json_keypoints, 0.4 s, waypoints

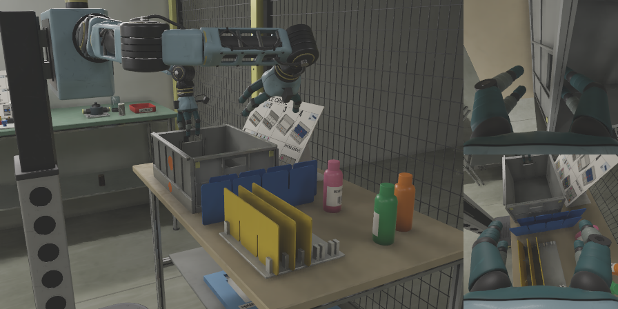R 422 -422 342, 13 75 -64, 98 -17 0, 112, tips 19 -66 131, 19 66 131, -19 66 131, -19 -66 131. L 436 191 148, 1 -14 -99, -1 -99 14, 52, tips 19 35 131, 19 -33 131, -19 -33 131, -19 38 131. Base. Camera -138 -1371 525, 42 87 -27, 90 -44 -2
{"right": {"points": [406.7, -512.1, 419.1, 357.6, -410.1, 342.1, 487.3, -433.0, 341.7], "thumb": [18.6, -65.9, 131.1], "index": [18.6, 65.7, 131.2], "middle": [-18.6, 65.7, 131.2], "ring": [-18.6, -65.7, 131.2]}, "left": {"points": [435.6, 208.4, 267.0, 436.1, 155.8, 153.3, 436.6, 226.9, 143.1], "thumb": [18.6, 34.8, 130.6], "index": [18.6, -33.2, 131.2], "middle": [-18.6, -33.0, 130.9], "ring": [-18.6, 37.6, 131.0]}, "base": [0.0, 0.0, 0.000]}

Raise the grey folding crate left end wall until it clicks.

{"right": {"points": [407.0, -512.2, 418.9, 357.9, -410.3, 341.8, 487.6, -433.2, 341.4]}, "left": {"points": [436.9, 236.3, 271.5, 436.8, 173.6, 162.3, 437.2, 248.1, 146.1], "thumb": [18.6, 36.7, 131.6], "index": [18.6, -35.2, 130.9], "middle": [-18.6, -35.4, 130.9], "ring": [-18.6, 36.6, 131.0]}}
